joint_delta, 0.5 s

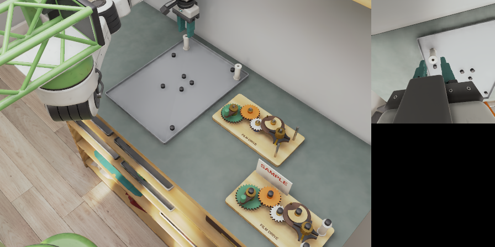R joints -48 80 81 49 -77 -90 2, 930 218 916, 0 -1 -100, -3 -100 1, 38. Torso joints 407. Base. Camera 87 -632 1916, 42 43 -80, 70 -71 -2

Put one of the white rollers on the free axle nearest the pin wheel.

R506471503482519526510500 B500500500
